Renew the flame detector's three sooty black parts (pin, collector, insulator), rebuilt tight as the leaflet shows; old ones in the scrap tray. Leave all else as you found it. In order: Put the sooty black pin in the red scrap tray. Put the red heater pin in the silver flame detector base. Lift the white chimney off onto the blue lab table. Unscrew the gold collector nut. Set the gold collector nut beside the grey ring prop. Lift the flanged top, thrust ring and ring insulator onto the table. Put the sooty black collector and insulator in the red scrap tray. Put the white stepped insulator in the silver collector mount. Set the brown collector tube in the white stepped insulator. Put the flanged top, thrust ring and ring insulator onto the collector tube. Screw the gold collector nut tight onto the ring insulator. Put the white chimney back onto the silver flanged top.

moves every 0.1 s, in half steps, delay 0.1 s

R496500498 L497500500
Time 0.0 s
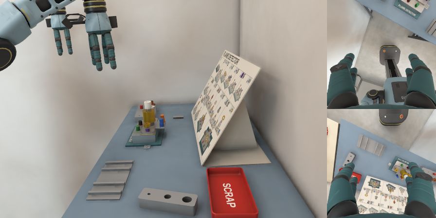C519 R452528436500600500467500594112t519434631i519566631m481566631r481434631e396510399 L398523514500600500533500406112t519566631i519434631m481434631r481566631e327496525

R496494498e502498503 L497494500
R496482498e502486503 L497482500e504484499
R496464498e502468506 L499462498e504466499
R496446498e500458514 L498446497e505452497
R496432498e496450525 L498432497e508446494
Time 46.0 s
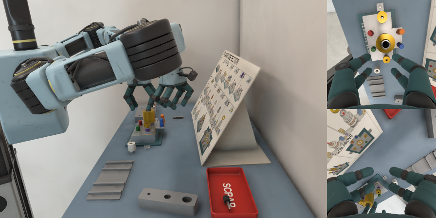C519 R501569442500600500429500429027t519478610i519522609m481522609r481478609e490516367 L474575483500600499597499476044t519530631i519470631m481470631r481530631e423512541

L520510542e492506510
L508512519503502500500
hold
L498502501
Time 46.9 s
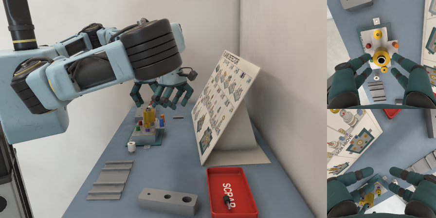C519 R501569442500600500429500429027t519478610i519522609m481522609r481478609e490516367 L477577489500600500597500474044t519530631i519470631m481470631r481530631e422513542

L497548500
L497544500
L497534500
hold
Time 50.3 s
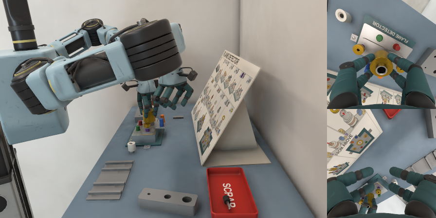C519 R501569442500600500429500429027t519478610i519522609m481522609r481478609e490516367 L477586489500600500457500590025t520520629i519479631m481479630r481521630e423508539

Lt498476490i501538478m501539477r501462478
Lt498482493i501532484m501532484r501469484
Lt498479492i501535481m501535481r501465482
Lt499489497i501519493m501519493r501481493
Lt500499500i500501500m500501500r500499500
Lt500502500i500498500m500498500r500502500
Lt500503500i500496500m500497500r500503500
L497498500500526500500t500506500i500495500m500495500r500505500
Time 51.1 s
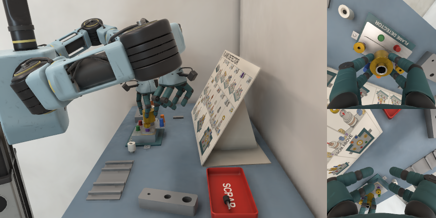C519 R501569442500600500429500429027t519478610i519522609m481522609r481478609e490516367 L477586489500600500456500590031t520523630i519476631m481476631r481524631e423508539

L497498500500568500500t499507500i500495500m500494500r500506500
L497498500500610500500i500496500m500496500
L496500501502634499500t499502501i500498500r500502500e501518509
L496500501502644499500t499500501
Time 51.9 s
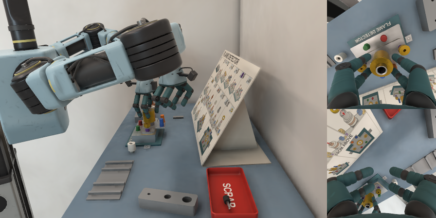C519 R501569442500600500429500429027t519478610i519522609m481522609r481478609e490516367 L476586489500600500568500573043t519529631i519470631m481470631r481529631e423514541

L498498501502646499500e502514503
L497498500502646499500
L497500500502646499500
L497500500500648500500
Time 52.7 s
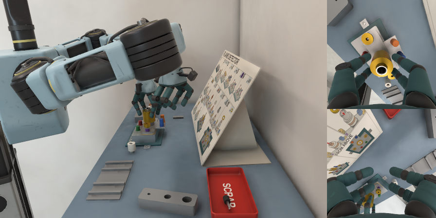C519 R501570442500600499429500429027t519478610i519522609m481522609r481478609e490516367 L476586489500600500567500426043t519529631i519470631m481470631r481529631e423518543

L497500500500646500500
L498500501500646500500
L498500501500648500500
L498498501500648500500
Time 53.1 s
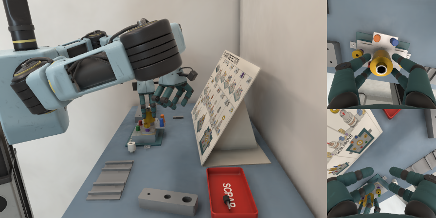C519 R501569442500600500429500429027t519478610i519522609m481522609r481478609e490516367 L476586489500600500491500400043t519529631i519470631m481470631r481529631e423521543

L497500500500648500500e501510502
L497498500502648499500
L497500500502648499500
L497500500502648499500
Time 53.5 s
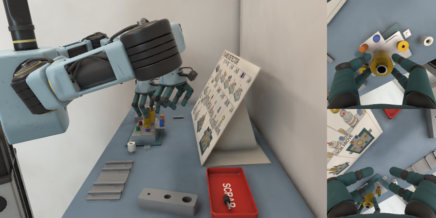C519 R501569442500600500429500429027t519478610i519522609m481522609r481478609e490516367 L476586489501600500420500440043t519529631i519470631m481470631r481529631e423523544

L498500501500646500500
L498498501500646500500e503506498
L498498501500646500500
L497500500501622502500
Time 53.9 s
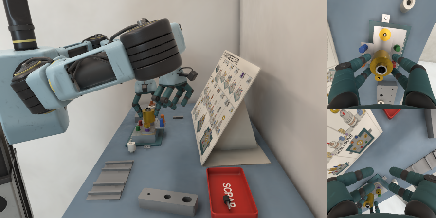C519 R501570442500600500429500429027t519478610i519522609m481522609r481478609e490516367 L477586489501600500402501517043t519529631i519470631m481470631r481529631e423524544

L497500500500580500500
hold
hold
hold
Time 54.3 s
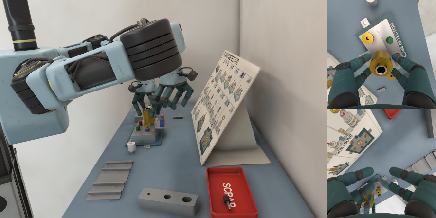C519 R501569442500600500429500429027t519478610i519522609m481522609r481478609e490516367 L476586489500600500419501559043t519529631i519470631m481470631r481529631e423525544

hold
Lt500495500i500505500m500505500r500496500
hold
L497498500500498500500t500495500i500505500m500505500r500496500
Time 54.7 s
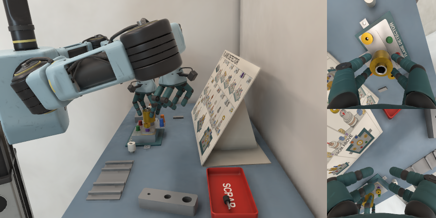C519 R501569442500600500429500429027t519478610i519522609m481522609r481478609e490516367 L476586489500600500419501559036t519526631i519473631m481473631r481527631e423525544

L497498500500490500500t500495500i500505500m500505500r500496500
L497498500500454500500t500497500i500499500m500505500r500496500
L498498501500410500500t500500499i500499500m500499500r500496500
L498500501500376500500t500493498i500510497m500510497r500492498
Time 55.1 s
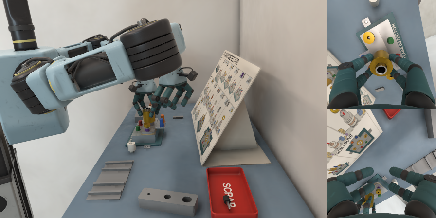C519 R501569442500600500429500429027t519478610i519522609m481522609r481478609e490516367 L476586489500600500409500541034t519524631i519474631m481475631r481524631e423525544

L498500501500360500500t500481493i500529489m500528489r500475490e502490496
L499500498500356500500t500470486i500542477m500541477r500462479
L497498500500354500500t500469484i500544473m500542474r500459475
L497498500499352498500t499470485i500543474m500541475
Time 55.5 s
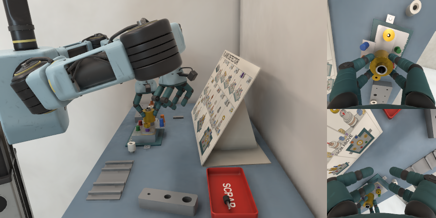C519 R501569442500600500429500429027t519478610i519522609m481522609r481478609e490516367 L476586489500600500407500464028t520521630i519478630m481479630r481521630e423523544

L499498498499352498500e499488498
L499498498500352500500
L499498498500352500500
L500498500500352500500
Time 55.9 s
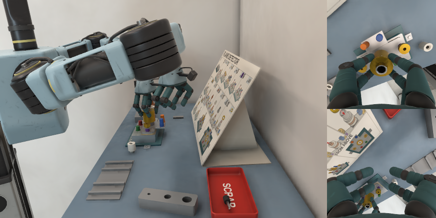C519 R501569442500600499429500429027t519478610i519522609m481522609r481478609e490516367 L476586489500600500464500407028t520521630i519478630m481480630r481520630e423521543

L500498500499354498500e499488498
L500498500499354498500
L500498500499354498500
L500498503499352498500e499484496
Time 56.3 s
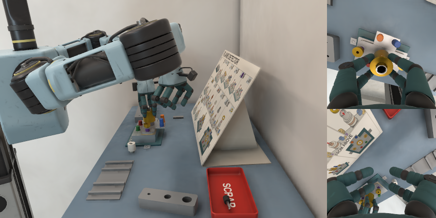C519 R501569442500600500429500429027t519478610i519522609m481522609r481478609e490516367 L476586489500600500544500410028t520521630i519478630m481480630r481520630e423519543

L500498503499352498500
L500498503499352498500
L500498503499352498500
L500498503500352500500e500480493
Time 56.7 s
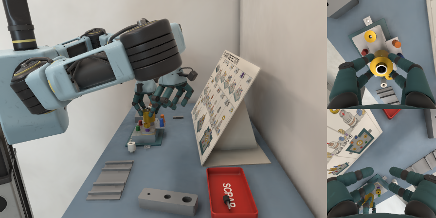C519 R501569442500600500429500429027t519478610i519522609m481522609r481478609e490516367 L476586489500600500596500471028t520521630i519478630m481480630r481520630e423517542

L498498504500354500500
L498498504499354498500
L497498502499354498500
L497498502499352498500
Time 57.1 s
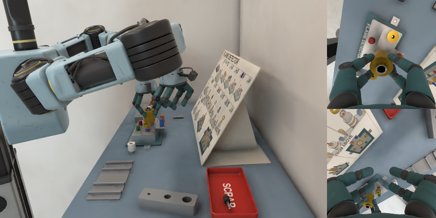C519 R501570442500600500429500429027t519478610i519522609m481522609r481478609e490516367 L477586489500600500586500551028t520521630i519478630m481480630r481520630e423514541

L497498502500352500500
L497498502500352500500e500478490
L497498502500352500500
L496498501500354500500
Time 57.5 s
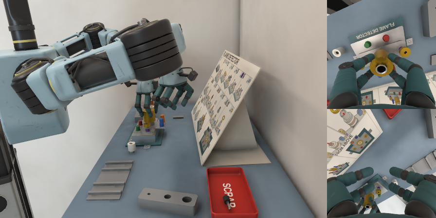C519 R501569442500600500429500429027t519478610i519522609m481522609r481478609e490516367 L477585489500600500520500598028t520521630i519478630m481480630r481520630e423511540

L496498501500362500500
L496498501500400500500
L496498501500442500500t498471486i501543473m501540475r501460475
hold
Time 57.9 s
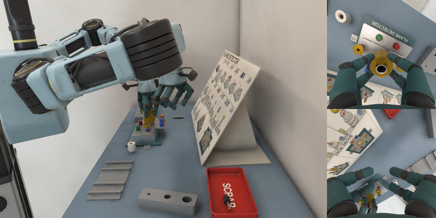C519 R501570442500600499429500429027t519478610i519522609m481522609r481478609e490516367 L477585489500600500459500591028t520521630i519478630m481480630r481520630e423508539

hold
Li501543473m501540475r501460475
Li501543473m501540475r501460475
Lt499485495i501524491m501523491r501478491
Lt501500500i500501500m500500501r500500499
L494498499500502500500t500502500i500498500m500498500r500502500
Lt500504500i500496500m500496500r500504500
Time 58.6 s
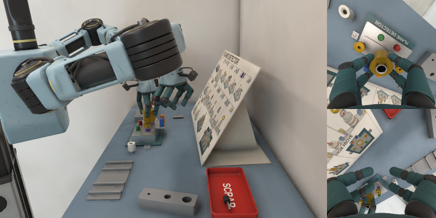C519 R501569442500600500429500429027t519478610i519522609m481522609r481478609e490516367 L477585489500600500456500590032t520523630i519475631m481477631r481523630e422508539

L496500501500528500500t499505500i500495500m500494499r500505500
L497500500502570499500t499506501i500495500m500494500r500506501
L497500500502610499500t499504501i500497500m500494500
L498498501502634499500i500499500m500498500
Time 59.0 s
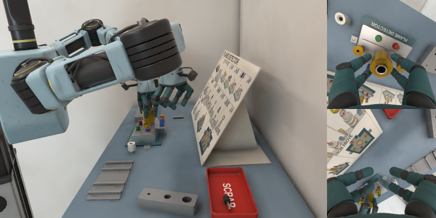C519 R501569442500600500429500429027t519478610i519522609m481522609r481478609e490516367 L476585489500600500485500599042t519529631i519471631m481471631r481529631e423509540

L498500501500642500500r500501500e502518506
L498498501500646500500
L497500500500646500500
L497498500502648499500
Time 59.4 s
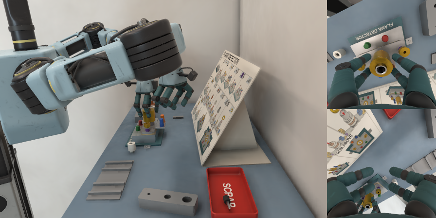C519 R501569442500600500429500429027t519478610i519522609m481522609r481478609e490516367 L476585489500600500561500579043t519530631i519471631m481470631r481529631e423512541

L497500500502646499500
L497500500502648499500
L497500500500646500500
L498498501500648500500e502514503
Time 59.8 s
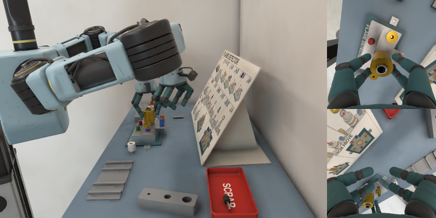C519 R501569442500600500429500429027t519478610i519522609m481522609r481478609e490516367 L476585489500600500600500509043t519530631i519471631m481470631r481529631e423516542

L498498501500646500500
L497498500502648499500
L497500500502646499500
L497500500502648499500
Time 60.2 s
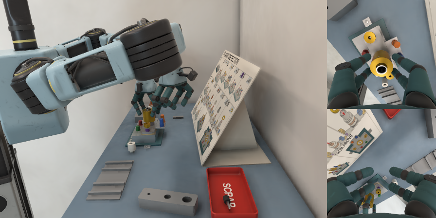C519 R501569442500600500429500429027t519478610i519522609m481522609r481478609e490516367 L476585489500600500574500433043t519530631i519471631m481470631r481529631e423518543

L497500500500646500500
L498500501500648500500e501510502
L498498501500646500500
L498498501500648500500
